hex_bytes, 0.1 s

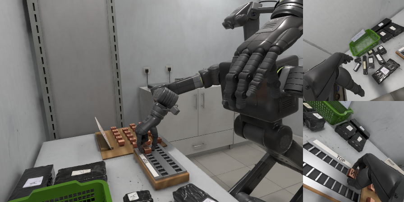R -36 359 745, 0 100 0, -93 0 -37, 18, tips 15 23 125, 15 67 125, 6 45 63, -10 42 56, -22 41 51. L 186 79 364, 0 100 0, 92 0 38, 96, tips 15 12 123, 21 -106 124, 4 -106 125, -13 -107 122, -28 -104 102. Base. Camera 415, -1 21 98, 100 5 0

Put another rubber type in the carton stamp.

7D97F2796800800800BEF8008008008008008008007FE82480080081A800800800800800800800800800000800800800800800800800800800800800800800800800800800800
